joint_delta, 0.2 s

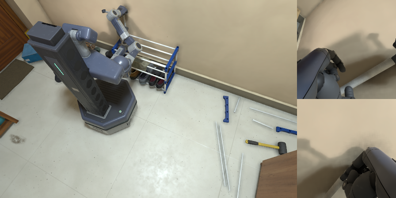R joints -11 77 -43 66 2 -81 52, 671 69 602, 46 7 -89, 89 -7 45, 0, tips 21 44 81, 16 52 126, 6 43 75, -10 40 66, -22 38 59. L joints -69 53 71 70 43 43 -3, 653 76 495, 100 -1 0, -1 -100 -1, 19, tips 17 -23 106, 17 -70 107, 7 -44 70, -10 -40 62, -22 -40 56. Torso joints 19. Base. Camera -533 -692 1586, 43 21 -88, 36 -93 -5

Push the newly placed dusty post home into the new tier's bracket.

R502488497497501504502500t501500500i500495498m500500500r500500501l500500500 L489479499553499449477499t500499500i500501500m500500504r500500501l501500502 B500500500
